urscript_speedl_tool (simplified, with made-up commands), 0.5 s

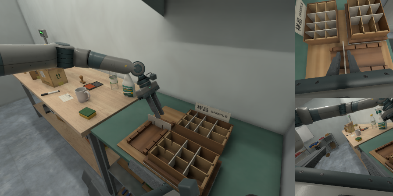R -101 343 222, -71 13 69, 62 56 54, 128. L 45 465 607, 40 86 -31, -61 0 -79, 24. Camera 573, -2 51 86, 100 4 0

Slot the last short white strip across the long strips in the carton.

right: speedl(in_tool([0.000, 0.000, 0.000, 0.00, 0.00, 0.00]), a=5)
right: rq_move(0)
left: speedl(in_tool([-0.006, -0.001, 0.005, -0.01, -0.01, 0.03]), a=5)
left: rq_move(207)
